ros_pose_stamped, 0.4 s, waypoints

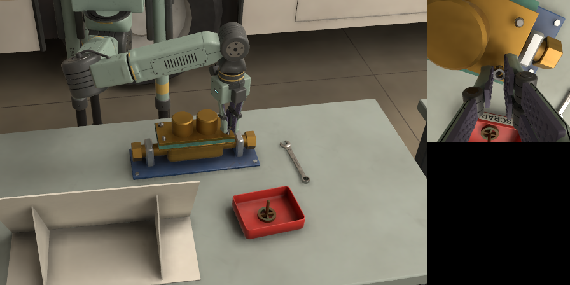R 567 333 130, 0 0 -100, -51 86 0, 11. Base. Camera 1814 242 1130, -76 3 -65, 2 100 3
pose: {position: {x: 0.5668, y: 0.3333, z: 0.1298}, orientation: {x: -0.263, y: 0.965, z: -0.001, w: 0.000}}
gripper: {position: 0.0112}
base: {forward: 0.0000, left: 0.0000, turn_left: 0.000}

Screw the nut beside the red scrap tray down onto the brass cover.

pose: {position: {x: 0.5672, y: 0.3329, z: 0.1223}, orientation: {x: -0.029, y: 1.000, z: -0.002, w: 0.000}}
gripper: {position: 0.0071}
base: {forward: -0.0001, left: -0.0002, turn_left: 0.000}
